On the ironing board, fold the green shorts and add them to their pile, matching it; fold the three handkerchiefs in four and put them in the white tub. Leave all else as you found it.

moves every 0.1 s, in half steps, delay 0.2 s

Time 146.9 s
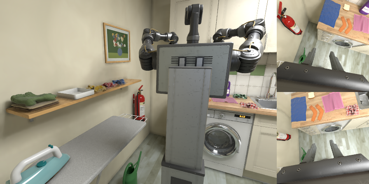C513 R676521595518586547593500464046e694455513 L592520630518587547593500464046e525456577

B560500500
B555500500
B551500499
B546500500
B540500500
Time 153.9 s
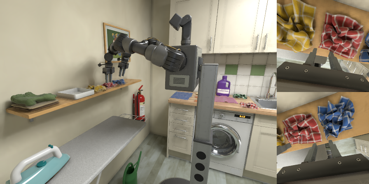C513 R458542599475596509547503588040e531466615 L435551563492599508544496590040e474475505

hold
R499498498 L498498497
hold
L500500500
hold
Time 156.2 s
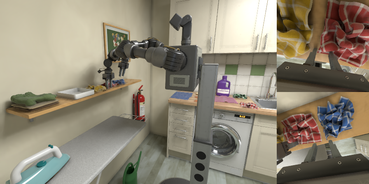C513 R458542599475596509547504588040e531466615 L435564562499600503543498590040e476485512

hold
L504504502500500500495
hold
L503504505500500500495
L503504505
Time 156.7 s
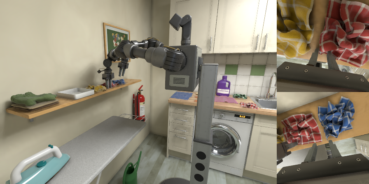C513 R458542599475596509547503588040e531466615 L435564562499600503543497590028e476485511

L503504505499500498495
L502504506
L503504508500500500495
L505504507
L505504507500500500494
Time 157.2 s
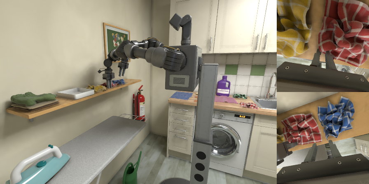C513 R458542599475596509547503588040e531466615 L436564564500600503543497590013e477486514

L503504508500500500494
L503504508500500500495
L503504505
L502504503
hold
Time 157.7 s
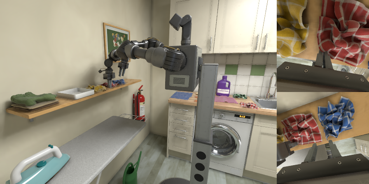C513 R458542599475596509547503588040e531466615 L437563565499600504543497590002e478486515

hold
hold
R498510497498502497500 L499504491501500502500
R494520492497502492500 L498498484506500505500
R490526490497500492500 L495492479509500506500
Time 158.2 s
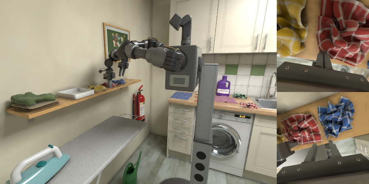C513 R458543599476597509547504588040e531467615 L437563565499600504543497590002e477485513

R490526485497500492500 L494488477512500506500
R492524486497502492500 L497488478512500506500
R496522491495502493500 L499486481512502506500
R497524492495500493500 L500488483509502506500
R495526493497500492500 L500488483509500506500
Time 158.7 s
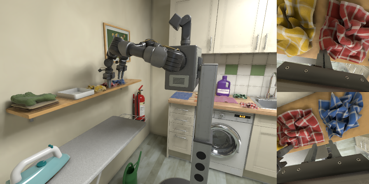C513 R456549596483598506548503588040e526472609 L436561559493599514544491589002e466480495

R494524492497502492500 L497490482511500505500
R493522490495502493500 L496492481511500505500e479502449
R494514492 L498494487e485504469
L499498496501500502500
hold
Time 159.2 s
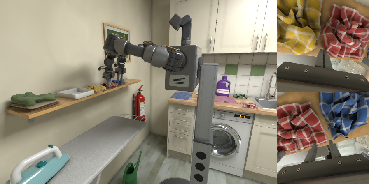C513 R454555594489599503549503587040e522476604 L435559555488597521545486588002e461479483

R503500505500500500500 L505500504
hold
hold
hold
hold
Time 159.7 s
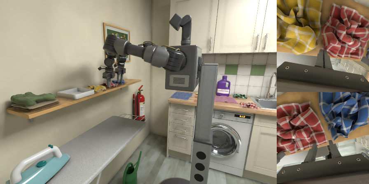C513 R454555594489599503549503587040e522476604 L436558556487597521545487588002e461479483

R502500499
L502500499
hold
L500500500
hold
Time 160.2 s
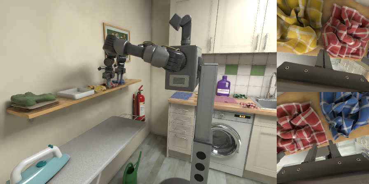C513 R454555594489599503549503587040e522476604 L436559555487597521545487588002e461479483

hold
R500518500499498496500
R503534500498494494500
R502538499497494495500
R500530500497494495500
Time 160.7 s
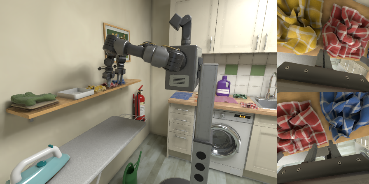C513 R455559594492600502547502588040e520479603 L435559555487597521545487588002e461479483

R500520500497494495500
R500510500498494497500
R500504500499496498500
hold
L500500500
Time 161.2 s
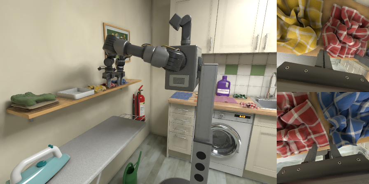C513 R455563594495600499543503590040e519482601 L435559555487597521545487588002e461479483

hold
R500504500500500500493
hold
hold
hold
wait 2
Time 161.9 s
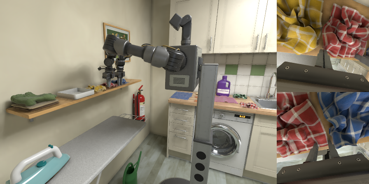C513 R455564594495600500543502590033e519482600 L436559555487597521545487588002e461479483

R499504498500500500496
R498504497
R498502494499500498494
R497504492
R495504493498500501495
R497502492
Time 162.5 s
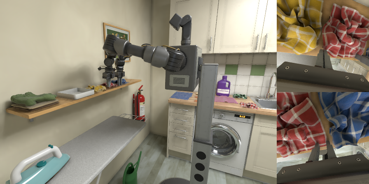C513 R454564593496600500543502590023e518483599 L435559555487597521545487588002e461479483

R497502492500500500494
R495504493
R494502492500500500494
R496502491498500501494
R497502492498500501495
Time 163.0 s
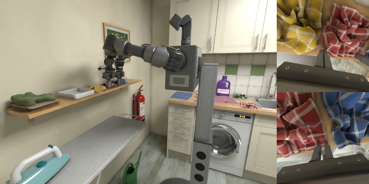C513 R453564591496600500543502590003e517483597 L436558555487597521545487588002e461479483

hold
hold
hold
hold
hold
R501490502503500498500
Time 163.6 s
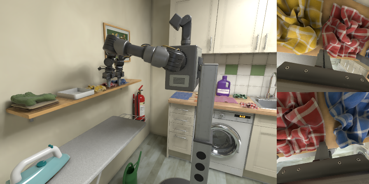C513 R453564591496600499543503590000e517483597 L435559555487597521545487588002e461479483

R502480503505500497520
R501480502504502499500
R502486499503500500540
R500492500500500500500
R501496502
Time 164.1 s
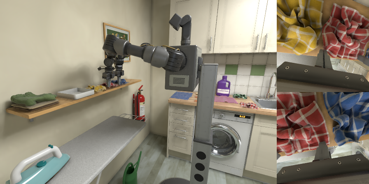C513 R453560591497600502543500590013e517481595 L435559555488597521545487588002e461479483

hold
R500498500
hold
hold
hold
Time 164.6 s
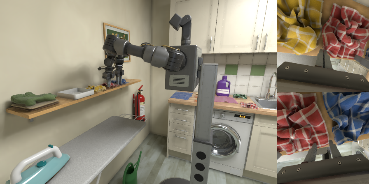C513 R453560591497600501543500590040e517481594 L435559555487597521545487588002e461479483

hold
hold
R501500502
hold
R501500502
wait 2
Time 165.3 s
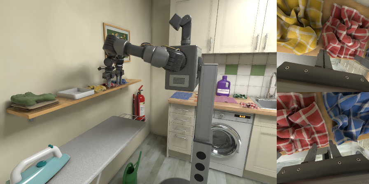C513 R453560591497600501543500590040e517481595 L435559555487597521545487588002e461479483

R502510496
R504518495500500500503
R502520496
R500516497500500500504
R500510497
R502506499
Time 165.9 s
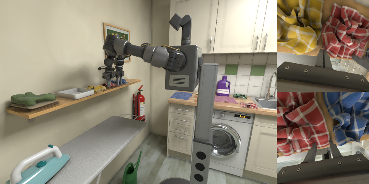C513 R454563590497600501543500590044e517483596 L435559555487597521545487588002e461479483

hold
R502504499
hold
hold
R502504499500500500494
hold
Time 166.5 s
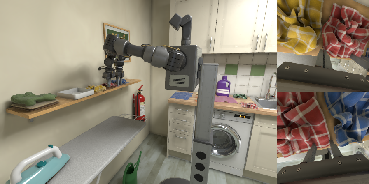C513 R454564590497600501543500590044e517483596 L435559555487597521545487588002e461479483

hold
hold
R500504500500500500496
hold
hold
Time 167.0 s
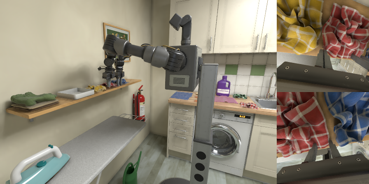C513 R454564590496600501543500590034e517483596 L435559555487597521545487588002e461479483

hold
R499504498502500499496
hold
hold
hold
R500506500500500500495
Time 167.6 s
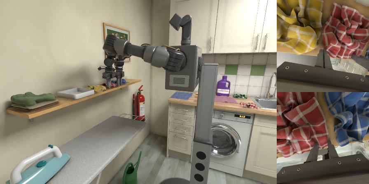C513 R454564590497600502543500590030e517483595 L436558555487597521545487588002e461479483

R499506498
hold
hold
R499504498500500500497
hold
R499504498500500500495
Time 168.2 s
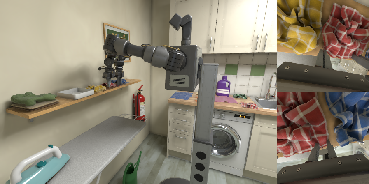C513 R454564589497600501543500590022e517483595 L436558555487597521545487588002e461479483

hold
R498504497500500500496
hold
R499504496502500499493
R499504496502500499493
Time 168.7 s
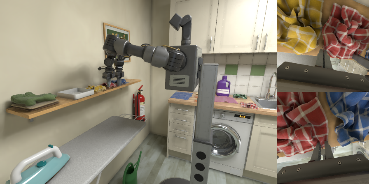C513 R453564589496600501543500590013e517483595 L436558555487597521545487588002e461479483

R498504497500500500495
hold
hold
hold
hold
hold
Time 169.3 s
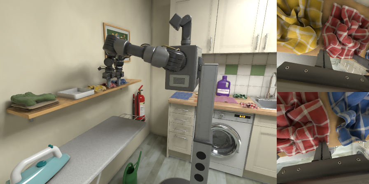C513 R453564588496600502543500590002e516483594 L436558555487597521545487588002e461479483

R498490504501500504500 L497492502501500502500
R496476508500498510500 L494482502501500504500
R495464511499498513500 L494474502
R499460508502500513500 L498472504498500504500
R500460507502500513500 L500470503499500506500
R499460506499500513500 L499470498
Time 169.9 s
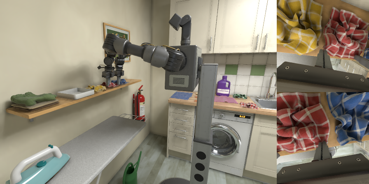C513 R452558590490599502542503591002e520478601 L434555555485597521545488588002e462476483

R500460503499500513500 L498468497501498504500
R498458501501500512500 L498466497
R500454500501498509500 L500462497501500504500
R502448499503500508500 L500456497501500504500
R505442497503500508500e520458501 L504448495501500504500
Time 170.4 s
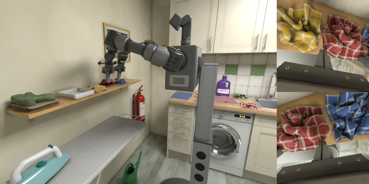C513 R452547591478598503542507591002e525471608 L434546555481596521545490589002e464471482

R507438495503500508500 L507442493501500504500
R508438494502500506500 L507438490501500504500e516454488
R508438494502500506500e522456497 L507440490501500504500e522446487
R508444494502500506500e525452494 L507446490501500504500e521452485
R510452493503500508500 L511454487501500504500
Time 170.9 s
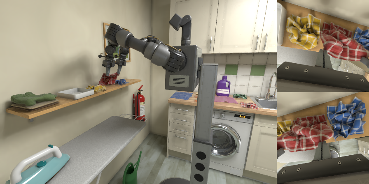C513 R453532590472596505541508591002e531460608 L435531553477595522546491588002e468460479

R509464491503498508500 L510464486501500504500
R510478490502498506500 L510476486501500504500
R510490490 L510490486
R510498490 L511498485
R512500486500502500500 L512500482
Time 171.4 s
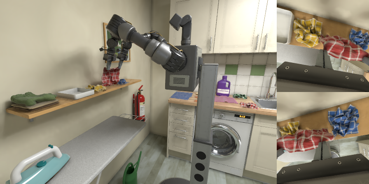C513 R456522588466594507540508591002e536453609 L438522550473594522546492588002e470454475

R515500480 L514500478500498500500e503486476
R517500476 L519500475e509478474
R520502473 L521500471e505482472
R524502471502500499500 L522500469
R522502469 L521504468
